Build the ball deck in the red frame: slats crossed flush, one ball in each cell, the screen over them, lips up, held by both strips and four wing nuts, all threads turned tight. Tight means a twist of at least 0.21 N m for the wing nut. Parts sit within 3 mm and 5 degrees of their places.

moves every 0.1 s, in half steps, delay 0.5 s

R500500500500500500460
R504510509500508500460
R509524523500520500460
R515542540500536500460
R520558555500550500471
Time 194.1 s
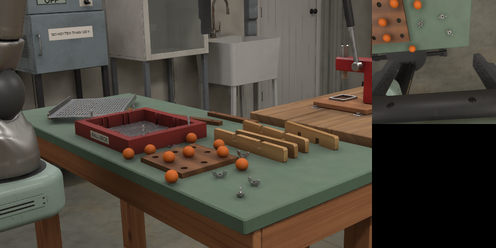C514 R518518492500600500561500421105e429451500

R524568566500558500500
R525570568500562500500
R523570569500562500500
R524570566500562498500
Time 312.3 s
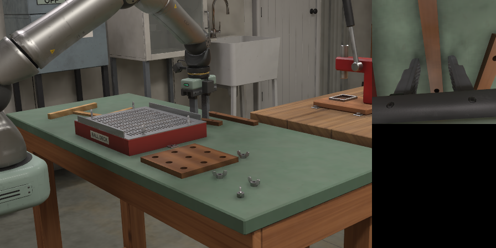C514 R507591626500600500565500576040e463493557

R500480498
R497454497500502500500
R492430483500514500500
R485422466500528500500
R476430444500546500500
R468448427500562500500
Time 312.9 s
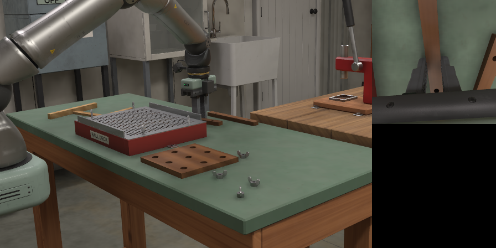C514 R507590626500600500565500576019e463492557

R464470418500568502500
R461484414500570502500
R461494414498572502500
R462498416498572500500
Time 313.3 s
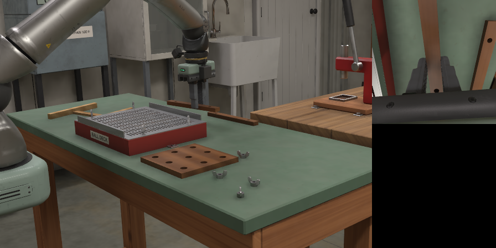C514 R504576620501600500576499565019e455480550

R464500416500570500500
R463500414500570500500
R463500414500572500500
R462500416498572502500
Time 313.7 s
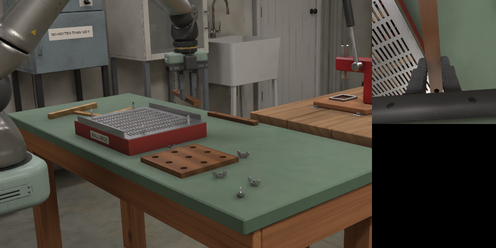C514 R496570602500600500598499519019e443466541

R462498416498570502500
R467502421500564500500
R477512448500544500500
R489520476498522500500
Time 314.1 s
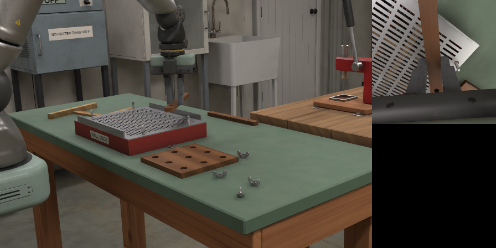C514 R488570583501600500594499465019e430457534

R496516493
R500506498500500500500
hold
hold
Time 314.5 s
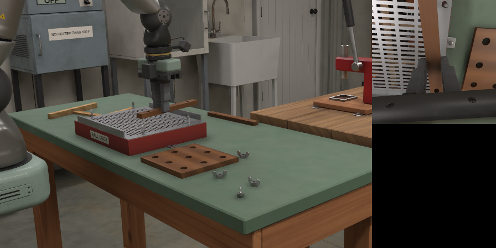C514 R480571565500600500563500422019e421453530

hold
R500500500
R500502500
R500506500
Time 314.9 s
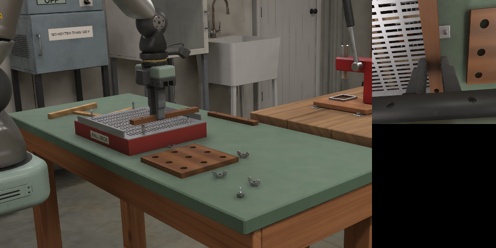C514 R479573564500600500561500420019e422453530

R500510500
R500512500
R500512498
R500512500
R500510500
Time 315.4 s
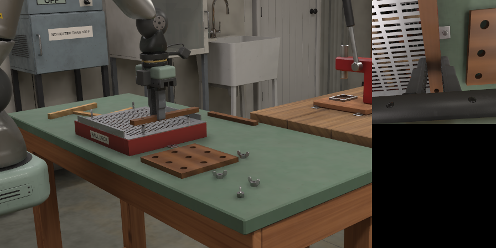C514 R479573564500600500561500420019e422453530

R500510500
R500510500e511504496
R500512500
R500512500
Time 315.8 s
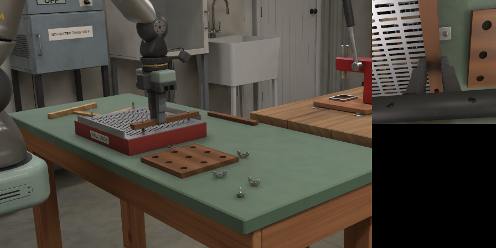C514 R479576564500600500561500420019e424454531

R500510500
R500510500
hold
hold
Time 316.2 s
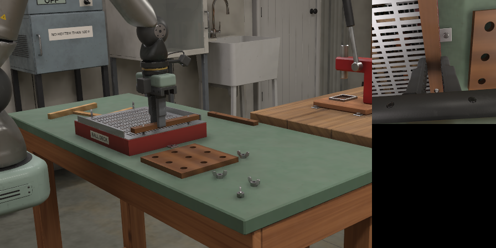C514 R479578564500600500561500420019e426455531

R500500500
hold
hold
hold
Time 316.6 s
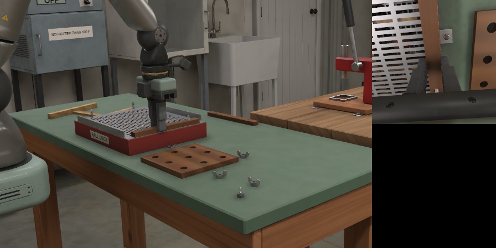C514 R479580564500600500561500421019e427455531

hold
hold
R500500500500500500515
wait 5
R503476503500502500500
R509454512500508500506
